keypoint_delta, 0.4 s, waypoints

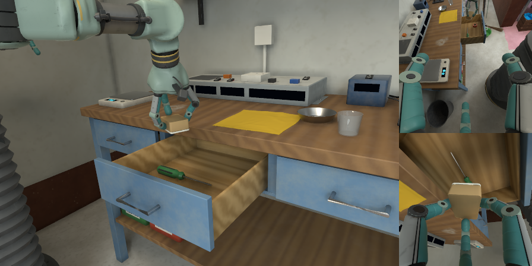R -80 177 678, -3 92 38, -99 -7 9, 49, tips 0 -35 146, 31 18 146, -23 14 145. L -588 -62 1066, 66 65 -38, -29 -25 -92, 142, tips 0 82 147, 71 -41 147, -71 -41 147. Camera 380, -2 32 95, 100 6 0

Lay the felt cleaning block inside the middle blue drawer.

R506610483475499506503499497t500509497i491490497m501499500 L501500500
